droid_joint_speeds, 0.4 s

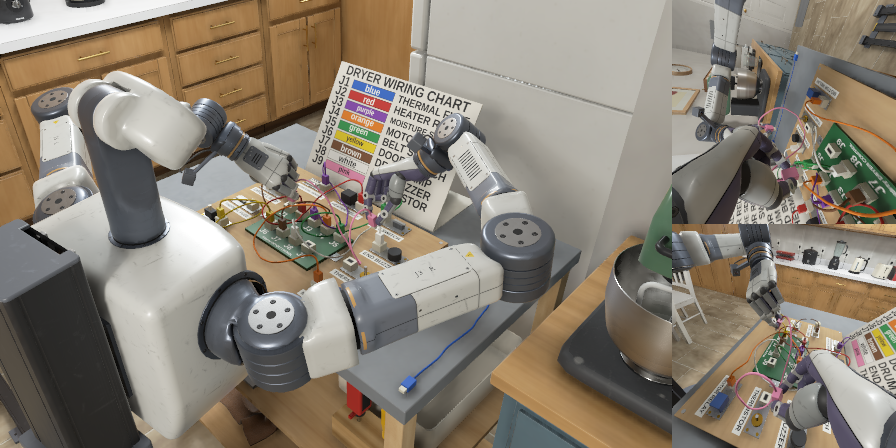R joints 99 37 -93 82 139 -78 -31, 501 -86 141, -46 6 -89, 14 99 0, 3, tips 16 35 124, 16 61 125, 7 45 62, -10 43 56, -22 42 51. L joints 105 61 -91 134 87 -44 -32, 453 93 155, 62 -10 -77, 14 99 -1, 4, tips 16 -33 124, 16 -59 126, 6 -45 63, -10 -43 56, -22 -42 51. Torso joints 601. Base. Camera -304 -610 789, 65 50 -57, 60 -80 -2

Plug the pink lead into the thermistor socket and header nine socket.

[-0.21, -0.12, -0.11, 0.02, 0.11, 0.16, 0.02, 1.00, 0.000, 0.000, 0.000, 0.000, 0.000, 0.000, 0.000, 0.000, 0.000, 0.000, 0.000, 0.000, 0.000, 0.000, 0.000, -0.14, 0.39, -0.01, 0.03, -0.06, 0.26, -0.51, 1.00, -0.002, 0.014, 0.004, -0.002, -0.014, 0.005, 0.000, 0.001, 0.006, 0.001, 0.002, 0.003, 0.002, 0.000, 0.003, -0.004, 0.000, 0.000, 0.000]
